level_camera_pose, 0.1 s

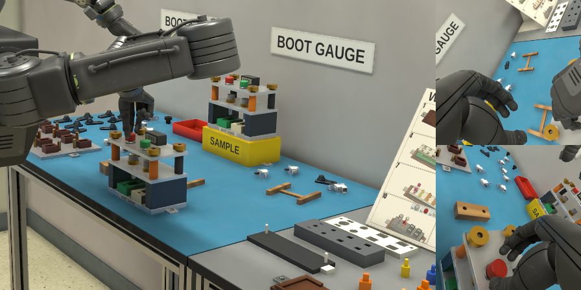R -175 396 1529, -1 100 4, 21 -3 98, 28, tips 13 19 105, 20 59 105, 6 60 105, -9 34 55, -18 33 50. L -177 277 1601, 0 100 -1, -100 0 -9, 24, tips 13 -21 105, 20 -58 105, 5 -58 105, -9 -33 55, -18 -33 50. Base. Camera 549, 1 27 96, 100 -4 0
R456599632499600504521497598028t500500500i500500500m500500500r500500500l500500500 L456569650500600499400500491024t500500500i500500500m500500500r500500500l500500500 B500500500

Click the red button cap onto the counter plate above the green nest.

R456597632499600503522497598016t500506500i500494500m500495500 Lr500500499l500500499
